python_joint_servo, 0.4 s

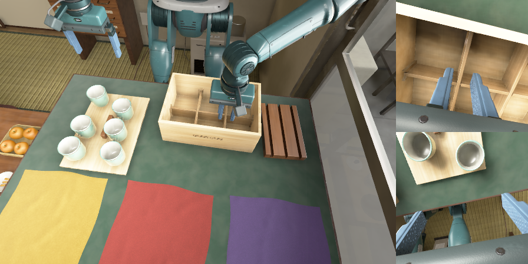R joints 88 59 -101 126 -98 81 -112, 357 -216 928, 0 0 -100, 0 -100 0, 110. L joints 78 39 -104 94 -102 69 -123, 460 182 821, 1 0 -100, -3 -100 0, 26. Torso joints 422. Base. Camera 847 132 1342, -52 -5 -85, -12 99 2
right.servo_j([1.542, 1.022, -1.758, 2.196, -1.708, 1.408, -1.954])
right.gripper.move(0.110)
left.servo_j([1.359, 0.684, -1.817, 1.644, -1.778, 1.203, -2.152])
left.gripper.move(0.026)
torso.move(0.422)
base.move(0.000, 0.000, 0.000)

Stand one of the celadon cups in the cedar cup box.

left.servo_j([1.474, 0.744, -1.753, 1.690, -1.677, 1.328, -2.206])
